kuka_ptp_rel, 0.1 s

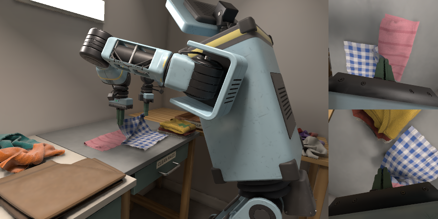R joints 110 26 -91 82 88 -87 -2, 562 -136 926, -1 1 -100, -85 53 1, 3. L joints 128 21 -117 91 104 -68 -23, 522 102 923, 0 0 -100, 100 5 0, 2. Torso joints 435. Base. Camera -200 792 1192, 55 -81 -19, -82 -57 7

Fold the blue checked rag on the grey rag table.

R: PTP_REL {A1 0.17, A2 -0.66, A3 -1.40, A4 -1.55, A5 0.46, A6 1.33, A7 -0.84}
R: GRIP(3.2)
L: PTP_REL {A1 -0.45, A2 -0.44, A3 0.01, A4 -1.12, A5 0.02, A6 0.03, A7 -0.59}
L: GRIP(3.0)
